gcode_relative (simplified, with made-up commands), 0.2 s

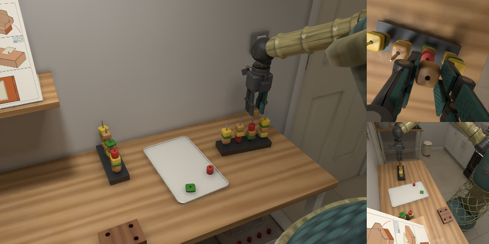R 802 -511 181, 0 0 -100, -23 -97 0, 30. Base. Camera 30 260 814, 72 -42 -55, -50 -86 1

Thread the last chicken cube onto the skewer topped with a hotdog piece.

G91 G1 X-0.2 Y0.2 Z-17.0 A0.0 B0.0 C0.0 S28.0
